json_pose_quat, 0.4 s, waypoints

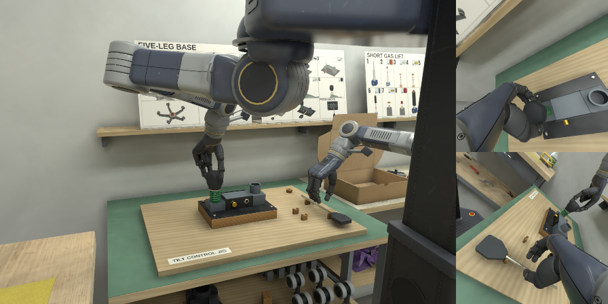R 486 -104 71, 0 0 -100, -19 98 0, 21, tips 15 29 124, 23 65 125, 6 65 125, -10 41 66, -21 39 59. L 508 250 159, -23 -11 -97, -86 -44 26, 48, tips 16 -15 124, 24 -77 125, 5 -77 125, -10 -41 58, -21 -40 52. Base. Camera -419 366 448, 96 -16 -22, -17 -99 1
{"right": {"position": [0.486, -0.104, 0.071], "rotation": [0.002, 0.098, -0.995, 0.002], "gripper": 0.021, "thumb": [0.015, 0.029, 0.124], "index": [0.023, 0.065, 0.125], "middle": [0.006, 0.065, 0.125], "ring": [-0.010, 0.041, 0.066], "little": [-0.021, 0.039, 0.059]}, "left": {"position": [0.508, 0.250, 0.159], "rotation": [0.111, 0.845, -0.518, -0.070], "gripper": 0.048, "thumb": [0.016, -0.015, 0.124], "index": [0.024, -0.077, 0.125], "middle": [0.005, -0.077, 0.125], "ring": [-0.010, -0.041, 0.058], "little": [-0.021, -0.040, 0.052]}, "base": [0.000, 0.000, 0.000]}

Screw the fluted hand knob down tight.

{"right": {"thumb": [0.015, 0.028, 0.124], "index": [0.023, 0.064, 0.125], "ring": [-0.010, 0.041, 0.067]}, "left": {"position": [0.508, 0.248, 0.159], "rotation": [0.075, 0.573, -0.809, -0.108], "gripper": 0.033, "thumb": [0.017, -0.048, 0.115], "index": [0.023, -0.060, 0.122], "middle": [0.006, -0.061, 0.120], "ring": [-0.010, -0.043, 0.056], "little": [-0.022, -0.041, 0.051]}}
